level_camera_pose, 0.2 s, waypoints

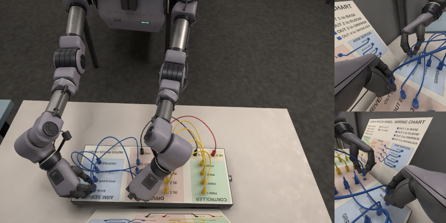R -218 747 264, 46 88 12, 42 -10 -90, 5, tips 15 35 124, 21 55 126, 5 54 125, -11 49 122, -29 51 110. L -76 747 264, -28 94 20, 58 -1 81, 6, tips 14 -34 125, 21 -55 125, 5 -55 125, -11 -50 122, -29 -52 109. Base. Camera 839, 3 79 61, 100 -4 0
R445687316546588512542490410005t500500500i500500500m500500500r500500500l500500500 L481687316472594520558499581006t500500500i500500500m500500500r500500500l500500500 B500500500

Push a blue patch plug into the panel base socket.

R445687316546588512542490410000t505523491i498480490m500494496r500501500 L481687316472594520558500581000t503484495i499512495m500505497r499499500
